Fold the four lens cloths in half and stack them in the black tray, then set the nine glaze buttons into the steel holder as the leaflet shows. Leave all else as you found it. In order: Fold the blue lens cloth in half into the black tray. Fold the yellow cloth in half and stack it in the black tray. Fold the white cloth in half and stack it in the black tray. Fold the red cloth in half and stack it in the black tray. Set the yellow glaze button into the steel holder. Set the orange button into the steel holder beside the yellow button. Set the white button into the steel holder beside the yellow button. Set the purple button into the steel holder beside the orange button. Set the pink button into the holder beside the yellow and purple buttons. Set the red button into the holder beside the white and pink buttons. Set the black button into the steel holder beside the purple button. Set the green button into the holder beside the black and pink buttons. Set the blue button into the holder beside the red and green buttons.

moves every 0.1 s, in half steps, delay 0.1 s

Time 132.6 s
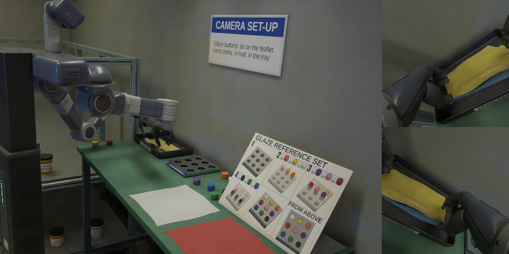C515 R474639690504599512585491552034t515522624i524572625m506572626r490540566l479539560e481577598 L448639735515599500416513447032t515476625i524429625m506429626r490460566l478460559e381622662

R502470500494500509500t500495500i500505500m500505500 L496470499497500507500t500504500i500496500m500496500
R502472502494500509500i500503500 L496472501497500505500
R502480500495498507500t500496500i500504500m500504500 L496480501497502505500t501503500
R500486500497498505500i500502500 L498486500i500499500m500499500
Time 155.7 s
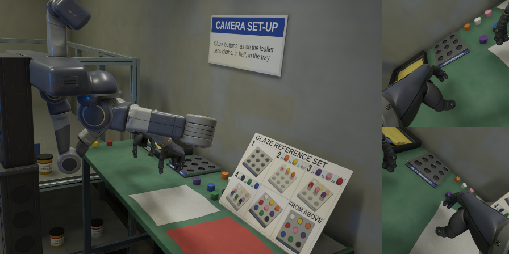C515 R491634578490599502580507560059t515510625i524584626m506584626r490540566l479539559e512569493 L461634619499599490419493441060t515491625i524416625m506416626r490460566l478460559e387636593

B481441477
B483446478
B485452481
B487460484
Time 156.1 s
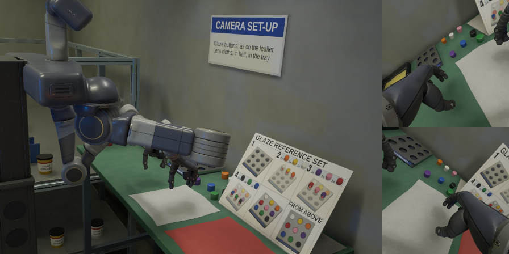C515 R502634547490599503584507554059t515510625i524584626m506584626r490540566l479539559e517569461 L474634589498599490416493447060t515491625i524416625m506416626r490460566l478460559e399636569

B490469488
B493479492
B497489496
hold
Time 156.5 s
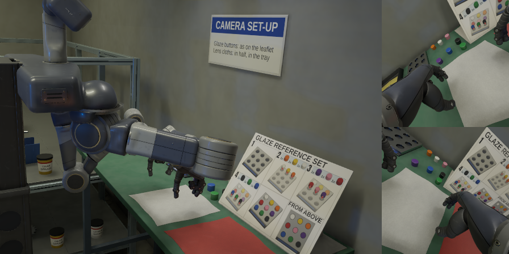C515 R505634534490599503585507552059t515510625i524584626m506584626r490540566l479539559e519569448 L479634577498599490414493449060t515491625i524416625m506416626r490460566l478460559e403636559

hold
hold
hold
hold
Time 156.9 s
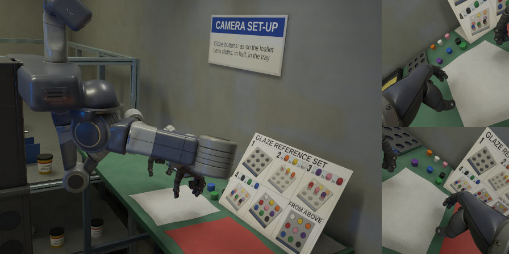C515 R505634535490599503585507552059t515510625i524584626m506584626r490540566l479539559e519569448 L479634578498599490414493449060t515491625i524416625m506416626r490460566l478460559e403636559

hold
hold
hold
R498504500 L498504500
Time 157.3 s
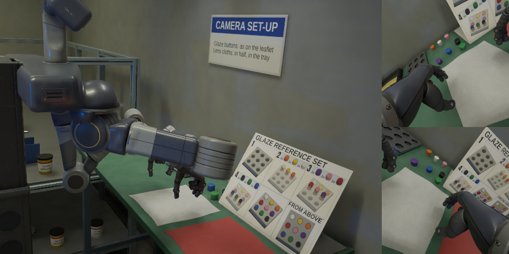C515 R505634535490599503585507552059t515510625i524584626m506584626r490540566l479539559e519569448 L479634578498599490414493449060t515491625i524416625m506416626r490460566l478460559e403636559

R498508500 L498508500
R500514500498500502500 L498514498498500502500
R500520500 L498520500
R500526500499498504500 L500526502498500502500
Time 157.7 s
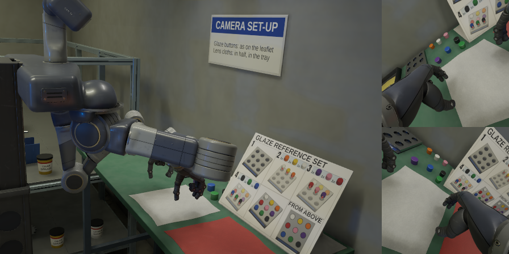C515 R505637535489599502585508552059t515510625i524584626m506584626r490540566l479539559e518571448 L479637578497599489414492449060t515491625i524416625m506416626r490460566l478460559e401636558

R500528500499498504500 L500528502497500505500
R500530500499500504500 L500530500497500505500
R500530498496500503500e499512506 L498530500
R500528498496500503500e501506506 L498528500498500502500
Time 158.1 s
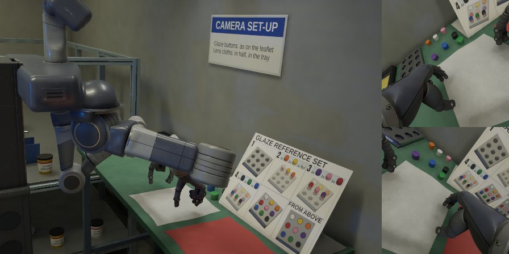C515 R506644534486599500584512552059t515510625i524584626m506584626r490540566l479539559e518574448 L479644578494599487415488449060t515491625i524416625m506416626r490460566l478460559e399636558

R498528500498500502500 L498528500496500503500
R498526500 L498526500498500502500
R498522500 L498524498
R498518500 L500518498
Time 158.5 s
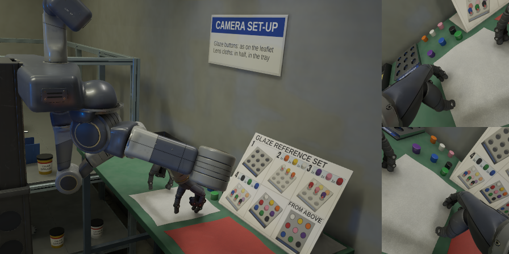C515 R506650534484599499584514552059t515510625i524584626m506584626r490540566l479539559e518577448 L479650578492599486415486449060t515491625i524416625m506416626r490460566l478460559e396637557

R498510500 L498510498
R498504498
Rt500499499m501501500 L496504499
R495504497 L496504499
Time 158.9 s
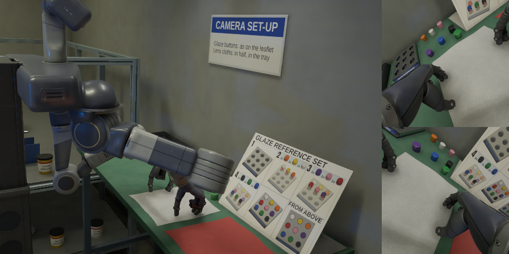C515 R506651535485599500584513552059t515510625i524584626m506584625r490540566l479539559e517578448 L479651578493599486415487449060t515491625i524416625m506416625r490460566l478460559e395637557

R491502496 L493504495
R489502494 L489502494
R486502492 L486502492
R482502491 L484504491
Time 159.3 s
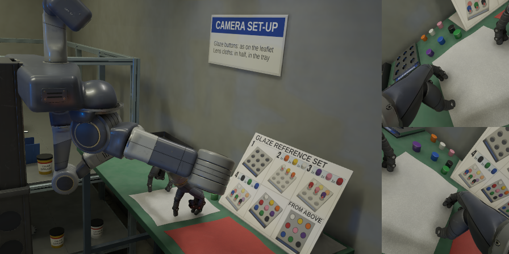C515 R505651534486599500584512552062t514509624i524584626m507587625r490540566l479539559e517579448 L478651577493599487415487449062t515491625i524416625m506412625r490460566l478460559e394637556

R482504491 L482504491
R482504491m500496500 L482504491m500505500
R482504491m499494500 L484504491m500506500
R484504493499500504500m499493501e500498500 L486504492m500507500
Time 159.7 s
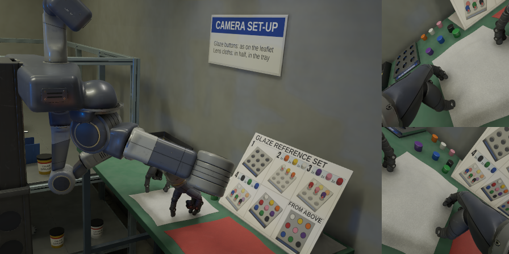C515 R503651533486599500584512553063t514509624i524584626m507589625r490540566l479539559e517579447 L476651576493599487415487449062t515491625i524416625m507412625r490460566l478460559e391637556

R488504492m499492501e500494502 L489504494m500507500
R491504494m500491500e500498500
Rm500490500 Lm499506500
Rm500490500 Lm499506500
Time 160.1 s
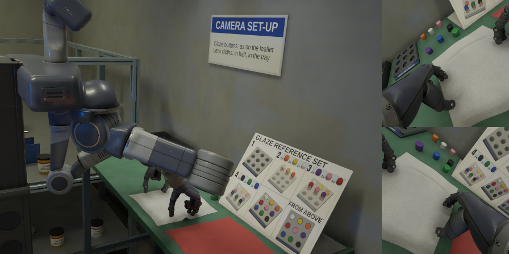C515 R502651532485599500584512553061t515509624i524584626m507586625r490540566l479539559e517579447 L475651575493599487415487449060t515491625i524416625m507415625r490460566l478460559e390637555

hold
Rm499493500
Rm499495500
Lm500503500
Rm499497500
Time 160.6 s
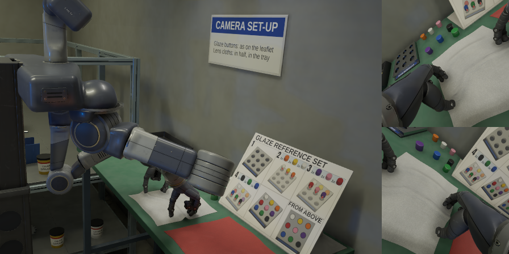C515 R502651532485599500584513553059t515509624i524584626m506582625r490540566l479539559e517579447 L475651575493599487415487449059t515491625i524416625m506417625r490460566l478460559e390637555

R493504497498500500500
R493506495501500496500m500498500 L494504499501498496500m500502500
R493506495505500493500 L493506497504498491500
R493506493504502491500m500499500 L493506497506498491500
R493506495504502491500t500506501i500496500m500493500 L493506497507498493500t500496500i500505500m500506500
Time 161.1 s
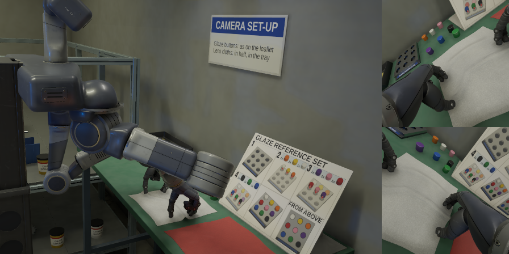C515 R501651532490599503584507553059t515509624i524584626m506582625r490540566l479539559e516581446 L475652575498599489415492448059t515491625i524416625m506417625r490460566l478460559e385637554

R496506499m500494500 L496506499m500505500
Rt500505500m500499500 L498504500500500500500t500496500i500505500m500505500
R498504498t500504500i500495500m500501500 L500504500t500496500i500505500m499500500
R498504500t500504500 L500504500t500496500i500505500m500499500
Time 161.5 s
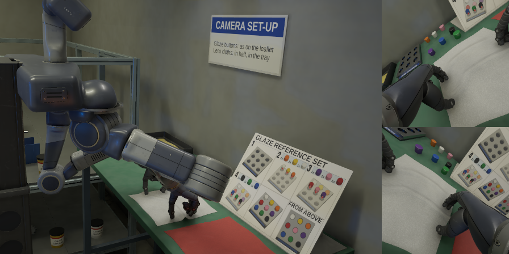C515 R502652532493600505585503553051t515515625i524580626m507581625r490540566l479539559e516582446 L475652575501600491415496448052t515487625i524421625m506419625r490460566l478460559e384636554

R500502500t500504500i500494500 Lt500496500i500505500
R500502500t500504500i500494500 L500502502t500496500i500505500
R500502502t500504500i500494500 Lt500495500i500505500
R502502502t500504500i500493500 L500502502i500505500
